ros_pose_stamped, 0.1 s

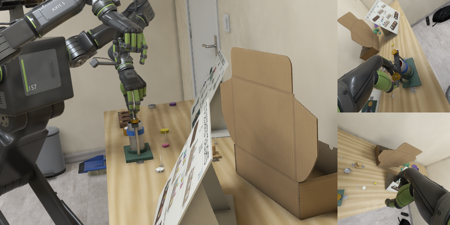R 584 -58 351, -1 -11 -99, 97 22 -3, 39, tips 15 10 125, 15 83 125, 6 44 74, -10 41 66, -22 39 59. L 407 120 145, 2 0 -100, -87 50 -2, 19, tips 17 -28 124, 24 -63 126, 7 -61 125, -10 -43 56, -22 -42 51. Base. Camera 1442 -1026 525, -59 77 -25, 81 58 -10
right_pose: {position: {x: 0.5836, y: -0.0578, z: 0.3506}, orientation: {x: 0.623, y: 0.781, z: -0.044, w: 0.030}}
right_gripper: {position: 0.0388}
right_thumb: {thumb_x: 0.0150, thumb_y: 0.0097, thumb_z: 0.1247}
right_index: {index_x: 0.0149, index_y: 0.0833, index_z: 0.1254}
right_middle: {middle_x: 0.0062, middle_y: 0.0438, middle_z: 0.0741}
right_ring: {ring_x: -0.0098, ring_y: 0.0406, ring_z: 0.0659}
right_little: {little_x: -0.0216, little_y: 0.0395, little_z: 0.0594}
left_pose: {position: {x: 0.4069, y: 0.1201, z: 0.1453}, orientation: {x: -0.502, y: 0.865, z: -0.005, w: 0.007}}
left_gripper: {position: 0.0187}
left_thumb: {thumb_x: 0.0167, thumb_y: -0.0282, thumb_z: 0.1243}
left_index: {index_x: 0.0243, index_y: -0.0626, index_z: 0.1260}
left_middle: {middle_x: 0.0066, middle_y: -0.0612, middle_z: 0.1246}
left_ring: {ring_x: -0.0105, ring_y: -0.0432, ring_z: 0.0557}
left_little: {little_x: -0.0219, little_y: -0.0416, little_z: 0.0509}
base: {forward: 0.0000, left: 0.0000, turn_left: 0.000}

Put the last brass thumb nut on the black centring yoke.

right_pose: {position: {x: 0.5833, y: -0.0586, z: 0.3509}, orientation: {x: 0.623, y: 0.781, z: -0.044, w: 0.030}}
right_gripper: {position: 0.0390}
right_thumb: {thumb_x: 0.0148, thumb_y: 0.0096, thumb_z: 0.1248}
right_index: {index_x: 0.0150, index_y: 0.0838, index_z: 0.1254}
right_middle: {middle_x: 0.0063, middle_y: 0.0439, middle_z: 0.0742}
right_ring: {ring_x: -0.0098, ring_y: 0.0405, ring_z: 0.0657}
right_little: {little_x: -0.0213, little_y: 0.0394, little_z: 0.0588}
left_pose: {position: {x: 0.4070, y: 0.1208, z: 0.1443}, orientation: {x: -0.392, y: 0.920, z: -0.006, w: 0.006}}
left_gripper: {position: 0.0042}
left_thumb: {thumb_x: 0.0165, thumb_y: -0.0480, thumb_z: 0.1183}
left_index: {index_x: 0.0220, index_y: -0.0497, index_z: 0.1213}
left_middle: {middle_x: 0.0062, middle_y: -0.0544, middle_z: 0.1217}
left_ring: {ring_x: -0.0107, ring_y: -0.0435, ring_z: 0.0554}
left_little: {little_x: -0.0215, little_y: -0.0416, little_z: 0.0509}
base: {forward: 0.0000, left: -0.0001, turn_left: 0.000}
